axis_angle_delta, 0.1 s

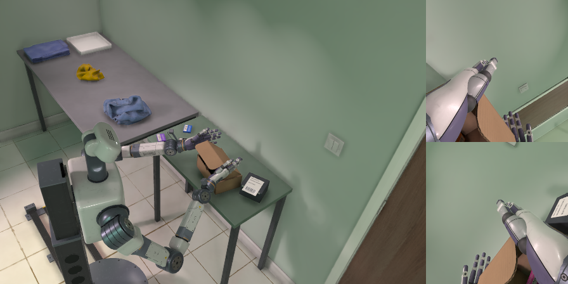R 643 95 1007, 29 91 29, 93 -33 13, 29, tips 55 104 74, 27 143 97, 4 153 102, -18 145 97, -43 119 88. L 637 214 1006, 39 -87 30, -89 -44 -13, 28, tips 55 -104 74, 27 -143 97, 4 -151 106, -18 -145 98, -42 -121 87. Base. Camera -37 -1092 2242, 36 68 -64, 91 -40 9

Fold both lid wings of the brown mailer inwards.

right position: 0.3 -1.7 0.5; rotation: 0.29 -0.34 0.89 1.1; gripper: 3.0; index: 0.0 0.0 0.0; middle: 0.0 0.0 0.0; ring: 0.0 0.0 0.0; little: 0.0 -0.3 0.2
left position: 0.1 1.8 0.6; rotation: 0.81 -0.08 -0.58 0.9; gripper: 2.6; index: 0.0 0.0 0.0; middle: 0.0 0.1 0.0; little: 0.1 0.5 0.5
